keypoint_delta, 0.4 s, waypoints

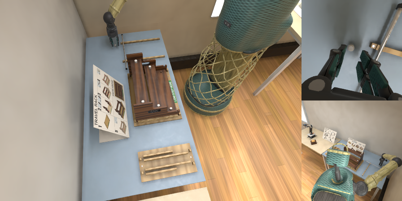R -310 1004 1142, 0 100 0, 99 0 17, 36. Base. Camera 1059, 0 87 49, 100 0 0

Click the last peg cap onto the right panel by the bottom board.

R493501501499500499499500499 B500500500
